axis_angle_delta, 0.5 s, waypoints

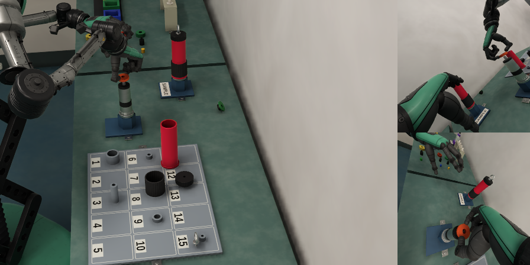R 309 -375 170, -10 3 -100, 99 7 -9, 17, tips 17 23 107, 17 67 108, 6 44 67, -10 41 60, -22 40 55. L 477 -207 159, 10 -71 -70, -9 70 -71, 96, tips 15 12 123, 21 -106 124, 4 -106 125, -12 -107 122, -28 -104 102. Base. Camera -990 -1535 1184, 68 46 -58, 56 -83 0

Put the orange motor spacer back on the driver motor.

right position: 0.0 0.0 -1.6; gripper: 1.5; thumb: 0.0 0.1 -0.1; index: 0.1 -0.3 -0.1; middle: 0.0 0.0 0.0; ring: 0.0 0.0 0.0; little: 0.0 0.0 0.0
left position: 0.0 0.0 0.0; rotation: -0.01 -0.05 1.00 0.5
base: 0.0 0.0 0.0
